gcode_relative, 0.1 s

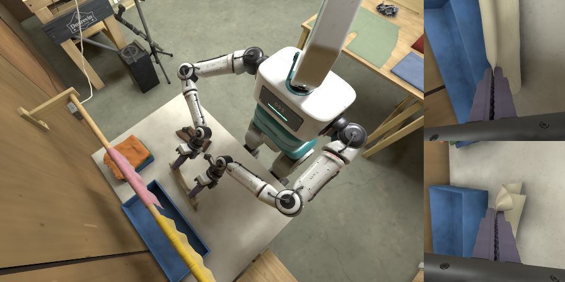R 572 -199 95, 71 -8 -70, -69 7 -72, 2. L 591 -30 95, 72 -7 -69, -69 7 -72, 2. Base. Camera 611 214 1152, -24 -35 -91, -78 62 -4

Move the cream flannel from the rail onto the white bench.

T1 G91 G1 X-3.7 Y0.5 Z-3.1 A0.1 B-0.3 C0.0 S0.0
T2 G91 G1 X-3.6 Y0.2 Z-3.1 A0.0 B0.0 C0.0 S0.0
